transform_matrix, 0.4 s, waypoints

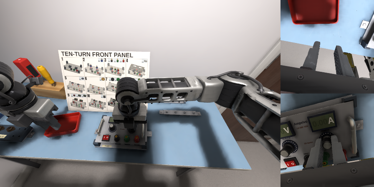R 330 36 62, 0 0 -100, -4 -100 0, 17. L 299 310 132, 0 0 -100, -6 -100 0, 30. Base. Head 0 46. Camera 121 0 476, 70 0 -72, 0 -100 0
right matrix: 0.999 -0.045 0.004 0.330 -0.045 -0.999 0.002 0.036 0.004 -0.002 -1.000 0.062; gripper: 0.017
left matrix: 0.998 -0.060 0.001 0.299 -0.060 -0.998 -0.002 0.310 0.001 0.002 -1.000 0.132; gripper: 0.030
base: 0.000 0.000 0.000
head: 0.002 0.798

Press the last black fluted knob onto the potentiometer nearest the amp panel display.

right matrix: 0.999 -0.045 0.003 0.330 -0.045 -0.999 0.002 0.036 0.003 -0.002 -1.000 0.062; gripper: 0.032
left matrix: 0.998 -0.060 0.001 0.299 -0.060 -0.998 -0.002 0.311 0.001 0.002 -1.000 0.132
